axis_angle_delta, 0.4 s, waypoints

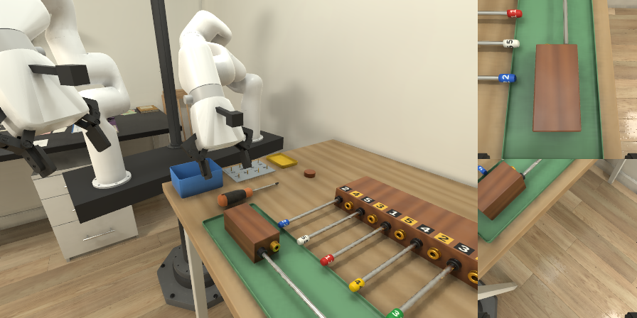R 519 -441 232, 40 26 -88, 53 -85 -1, 89. L 558 -183 138, 50 -8 -86, -15 -99 0, 89. Camera 954 -467 371, -72 57 -40, 63 77 -3

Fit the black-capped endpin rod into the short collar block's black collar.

right position: 0.0 0.0 0.0; rotation: -0.77 -0.47 -0.43 0.1
left position: -0.9 0.2 1.5
